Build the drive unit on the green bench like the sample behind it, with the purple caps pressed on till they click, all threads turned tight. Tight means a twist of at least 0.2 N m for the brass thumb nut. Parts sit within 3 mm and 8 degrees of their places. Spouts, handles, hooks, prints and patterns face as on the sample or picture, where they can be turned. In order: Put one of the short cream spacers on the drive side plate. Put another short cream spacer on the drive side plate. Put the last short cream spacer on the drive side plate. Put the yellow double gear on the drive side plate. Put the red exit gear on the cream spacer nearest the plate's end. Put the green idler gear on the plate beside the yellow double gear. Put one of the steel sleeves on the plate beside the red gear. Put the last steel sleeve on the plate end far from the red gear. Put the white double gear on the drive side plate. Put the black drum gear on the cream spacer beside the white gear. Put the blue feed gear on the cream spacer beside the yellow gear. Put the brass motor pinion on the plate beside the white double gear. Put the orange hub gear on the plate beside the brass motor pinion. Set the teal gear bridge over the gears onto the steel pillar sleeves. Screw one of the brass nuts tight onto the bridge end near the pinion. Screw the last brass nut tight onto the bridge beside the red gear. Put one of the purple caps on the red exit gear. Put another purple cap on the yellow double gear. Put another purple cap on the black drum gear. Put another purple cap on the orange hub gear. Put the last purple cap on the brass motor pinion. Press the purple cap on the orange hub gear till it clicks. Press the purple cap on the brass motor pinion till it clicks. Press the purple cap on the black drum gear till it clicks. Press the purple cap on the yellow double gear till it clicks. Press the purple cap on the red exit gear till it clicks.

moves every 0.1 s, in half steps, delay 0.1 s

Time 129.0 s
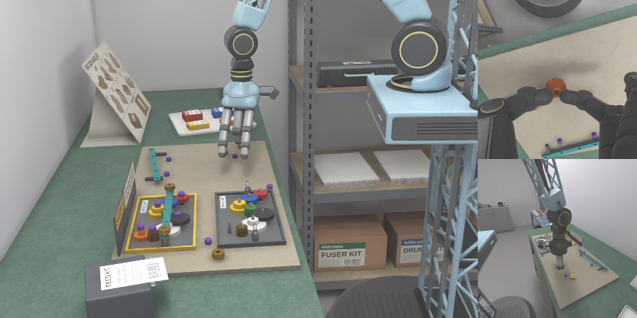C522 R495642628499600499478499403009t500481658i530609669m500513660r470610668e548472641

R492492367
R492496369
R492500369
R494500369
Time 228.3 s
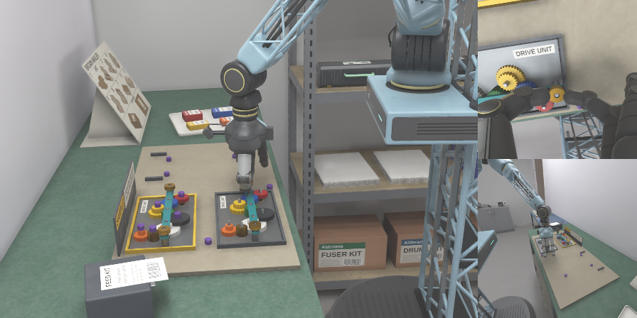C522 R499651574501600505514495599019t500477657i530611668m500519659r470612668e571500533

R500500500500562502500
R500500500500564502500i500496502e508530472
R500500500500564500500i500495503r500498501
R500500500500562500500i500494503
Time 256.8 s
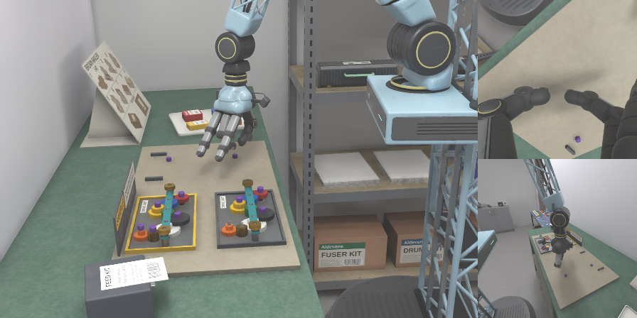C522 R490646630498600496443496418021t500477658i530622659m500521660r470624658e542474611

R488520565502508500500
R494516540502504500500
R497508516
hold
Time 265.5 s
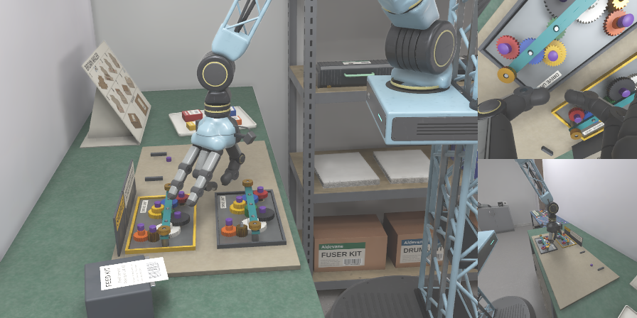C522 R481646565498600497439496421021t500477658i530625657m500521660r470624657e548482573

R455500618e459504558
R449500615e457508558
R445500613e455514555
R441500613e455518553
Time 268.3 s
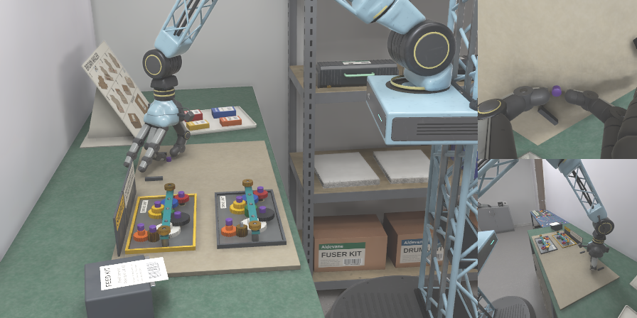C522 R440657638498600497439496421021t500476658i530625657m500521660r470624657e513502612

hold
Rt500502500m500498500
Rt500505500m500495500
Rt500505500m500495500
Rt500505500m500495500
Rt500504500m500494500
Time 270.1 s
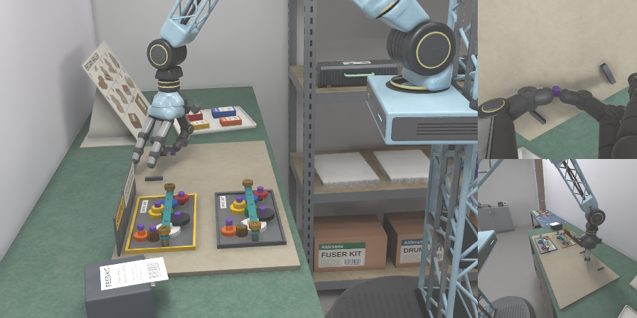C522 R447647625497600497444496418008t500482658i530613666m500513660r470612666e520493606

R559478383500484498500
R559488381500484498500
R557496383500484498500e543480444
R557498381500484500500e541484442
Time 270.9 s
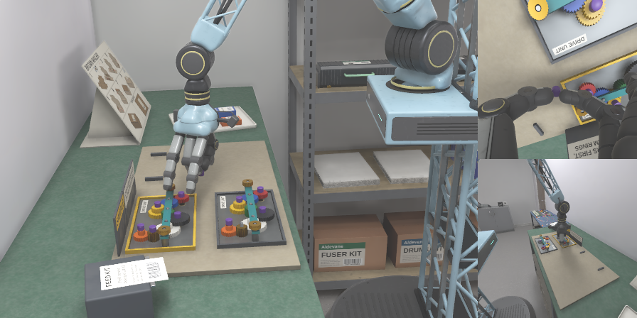C522 R471643575499600497464497407008t500482658i530609668m500513660r470609668e541482583

R559500383500484500500
R559500383498484500500
R559500381498484500500
R557500385498484500500e541504446
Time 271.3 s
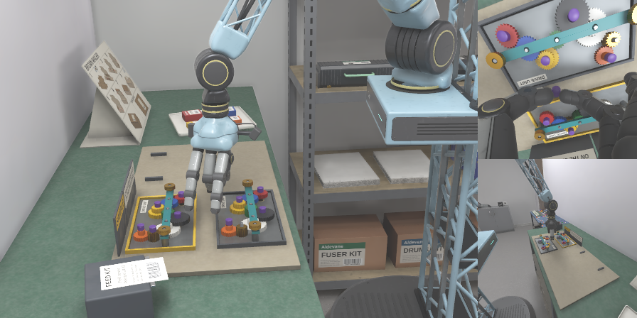C522 R484643550499600497475497403008t500482658i530609668m500513660r470609668e549481573

R552502395500486500500e539508448
R545504410500488500500e528510458
R532506438498492500500
R518506461498494500500
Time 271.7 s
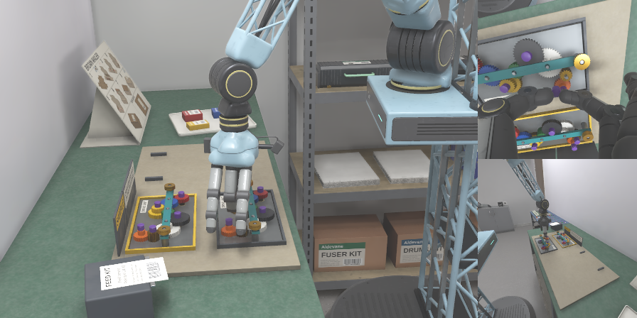C522 R494644529499600497485497401008t500482658i530609668m500513660r470609668e557483562

R507504482
R502502494
hold
hold
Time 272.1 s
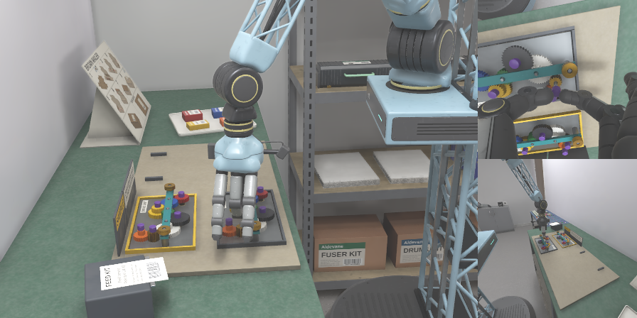C522 R496645525499600496487496401008t500482658i530609668m500513660r470609668e558484560

R500506502
R500512502
R500516502
R500514502
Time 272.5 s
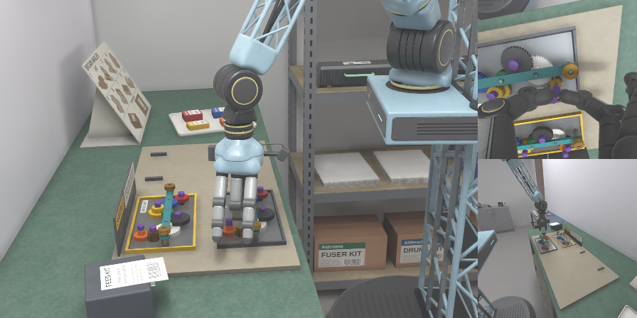C522 R496646526499600496487496401008t500482658i530609668m500513660r470609668e557484559

R502512502
R500510500
R500508500
R500506500
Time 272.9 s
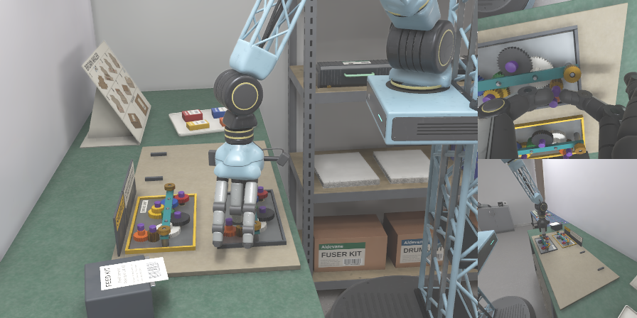C522 R496649526499600496487496401008t500482658i530609668m500513660r470609668e556486559

R502504500
R500504500
hold
hold
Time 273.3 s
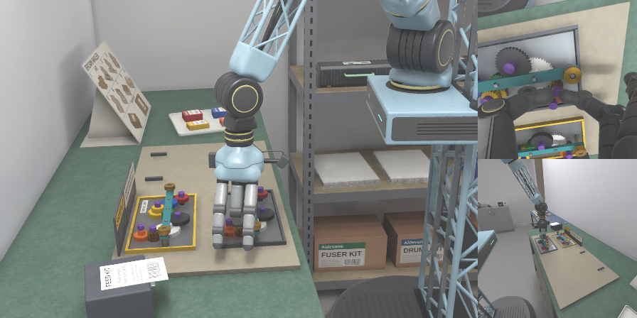C522 R496650526499600496487496401008t500482658i530609668m500513660r470609668e555486558

hold
Rm500498499
Rt500501500m500499500
Rt500499500m500501500
hold
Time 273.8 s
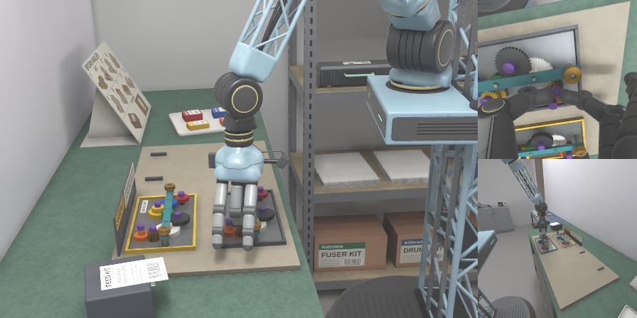C522 R496650526499600496487496401008t500482658i530609668m500513660r470609668e555486558

Rt500498500m500502500
Rt500497500i500507496m500505500r500507496
Rt500498500i500510493m500504500r500510493
Ri500511492r500511492
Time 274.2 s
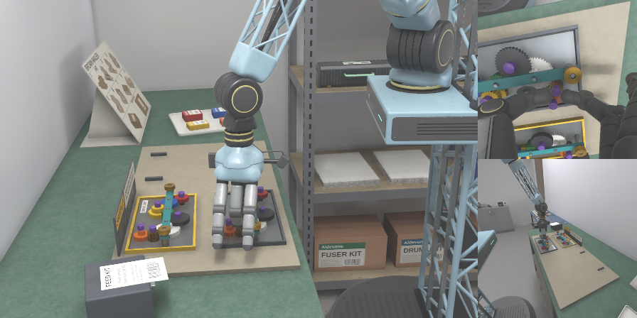C522 R496650526499600496487496401013t500480658i530613666m500516660r470613666e555486558

Ri500508493r500509493
R502494500t500500499i500506495r500506495
R502486500
R500482502r500502498
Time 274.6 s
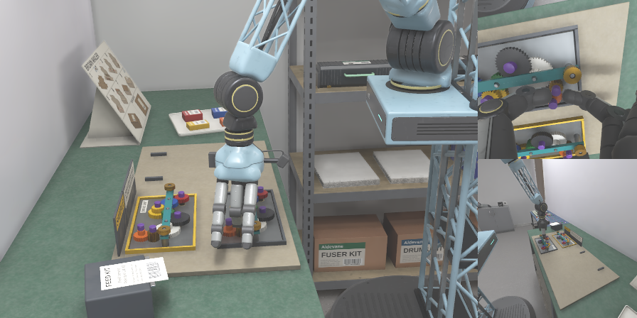C522 R496649526499600496487496401015t500479658i530623658m500518660r470623658e555486558

R500484502
R500492500
hold
hold
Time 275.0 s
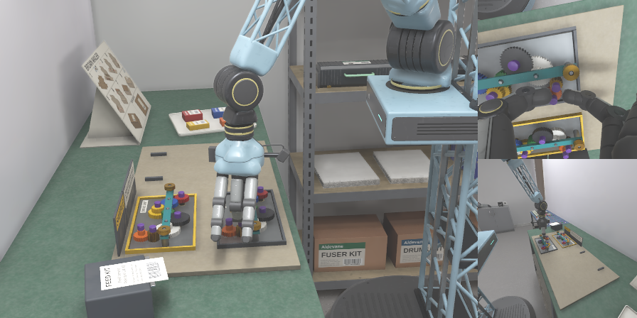C522 R496646526499600496487496401015t500480658i530624657m500518660r470624657e557484560

hold
R494500504t500503500m500496499
R488500505t500505500m500495499
R475502509m500495500
R467502510498500500500t500504500m500495500
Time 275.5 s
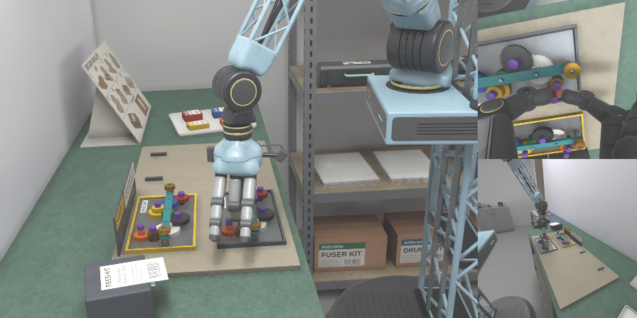C522 R495647526499600496487496401010t500482658i530624657m500515660r470624657e556485560

R471504508t500504500m500495500
R482502505m500495500
Rt500504500m500496500
R498498502t500504500
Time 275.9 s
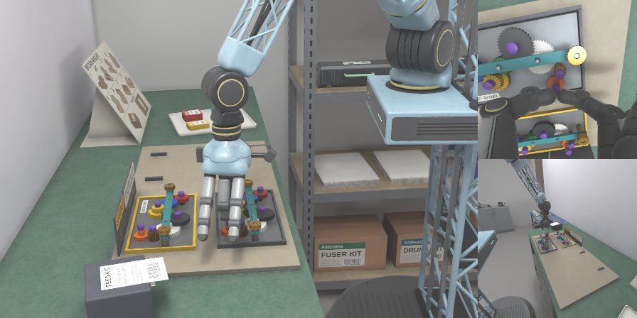C522 R489647528500600495487495401000t500486658i530624657m500509660r470624657e552486561

Rt500504500
Rt500501499i500499501m500497498r500499501
R500502500t500501499i500494505m500495498r500495505
R500508500i500493506r500493506
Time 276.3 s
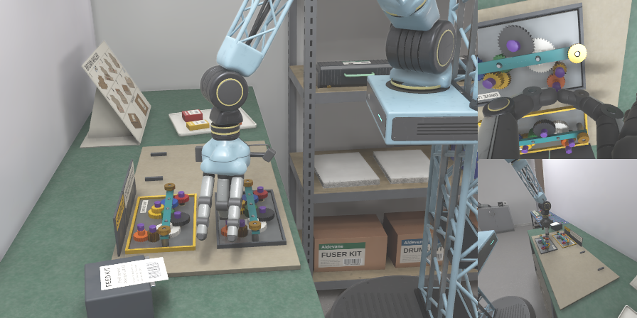C522 R489647528499600495487495401000t500488658i530624657m500508661r470624657e552486561

R500512500i500492506r500493506
R500518500t500502499i500493505
R502520500i500494504r500495503
R502522500t500501499i500496503m500497498e492512492
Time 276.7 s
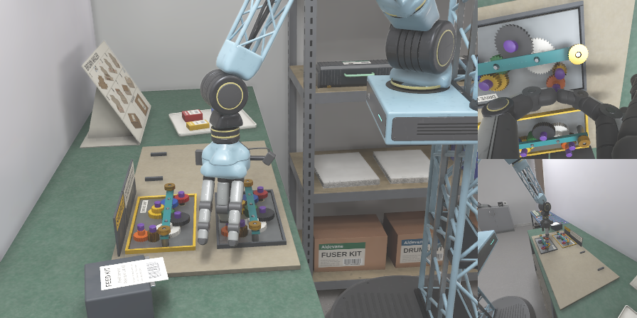C522 R489649528499600495487495401000t500488658i530615664m500507660r470617663e551488560

R502528502t500506497m500488494r500497502e489516489
R502532500t500512494i500496503m500480488r500495504e487516489
R502534500t500515493i500492505m500475485r500492505e484518491
R502534500i500492505m500476486r500492505e484518491
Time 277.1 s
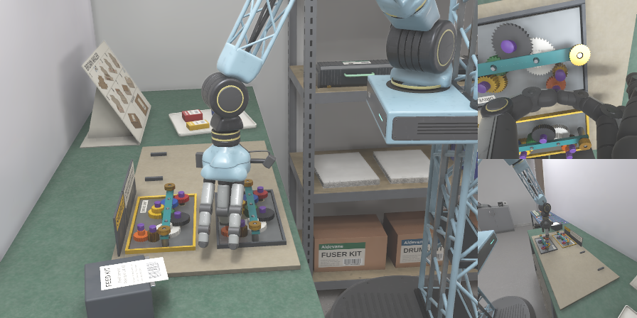C522 R489651528499600495487495401000t500489655i530611668m500507657r470613666e550488560

R502530498i500492505m500477488r500492505e488516491
R502518498i500493504r500492505e494510494
R500506498r500492504e500502498
R500492498t500498504i500523483m500501504r500522484e506494502
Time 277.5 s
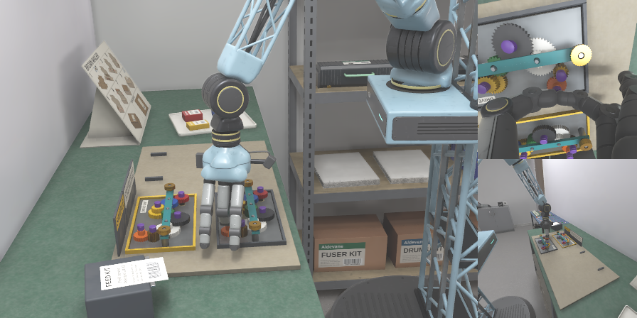C522 R489651528499600495487495401000t500489654i530602673m500506656r470603673e550488560

R502480498t500501503e512488505
R506480498t500499501m500499501e514486505
R512488497t500507496i500503498m500488493r500503498e514490501
R522496493t500512492i500495504m500479486r500492506e516492497
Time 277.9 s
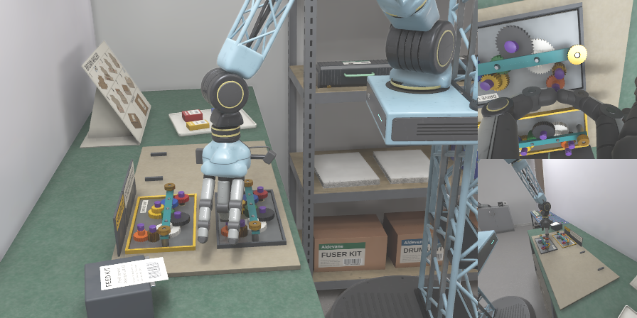C522 R490648528499600495487495401000t500488658i530622659m500508661r470622659e552487561

R531496490t500516490i500492506m500475482r500492506e518490495
R529496492i500492506m500477482r500492506e516490497
R518502495i500492506m500477483r500492505e508496496
R508510498t500514491i500492505r500492505e500502496
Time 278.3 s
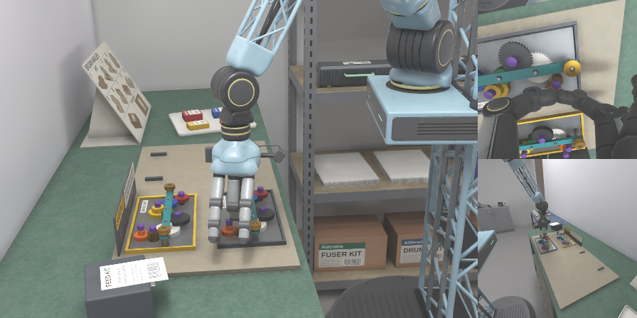C522 R495647526499600495487495401000t500489657i530616664m500506660r470615665e556485560

R502514500t500511493i500492505m500482487r500492505e494506496
R500518500t500507495i500492505m500488491r500492505e490510495
R500520500t500503497i500492505m500493495r500492505e488510495
R500520500t500498499i500492504m500500498r500492504e488510493
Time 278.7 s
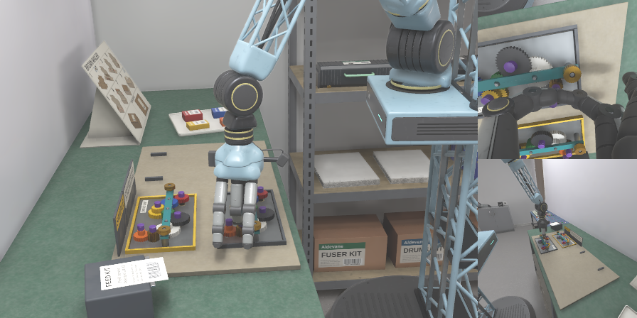C522 R496650526499600495487495401000t500489657i530606670m500506660r470605671e555486559

R500526502t500504497i500491504m500491494r500491504e486514491
R500530502t500510495i500495503m500482489r500496502e486516491
R502530502t500513494m500478487e484516493
R502532500t500513495i500499501r500499500e484516493
